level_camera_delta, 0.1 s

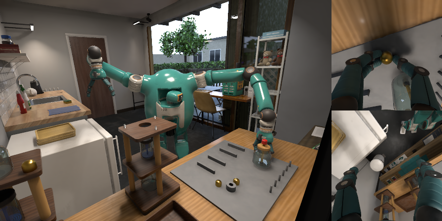R -398 158 952, -1 100 0, 100 1 3, 126, tips 0 -75 146, 12 74 147, -12 74 147. L 533 526 813, 0 100 -1, 32 -1 -95, 23, tips 0 21 145, 12 -19 147, -12 -19 147. Base. Camera 1315, -1 28 96, 100 5 0

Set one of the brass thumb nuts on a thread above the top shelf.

L500500500500500500493t500499500i500503500m500505500 B500500500
